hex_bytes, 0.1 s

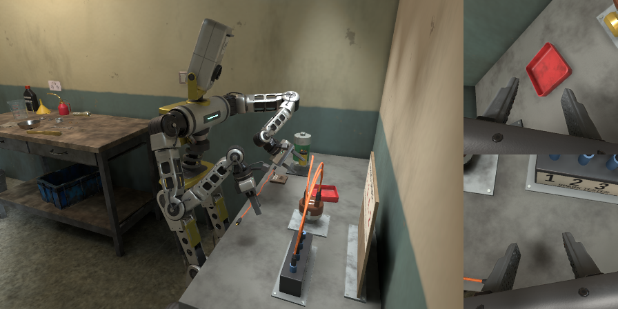R 86 570 904, 37 91 -16, -4 -16 -99, 56. L 289 537 1201, 78 62 2, -58 75 -33, 56. Base. Camera 717, 0 37 93, 100 1 0

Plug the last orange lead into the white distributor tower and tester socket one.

7C67937E080479C7307E07657B785483A7678957E0800800800
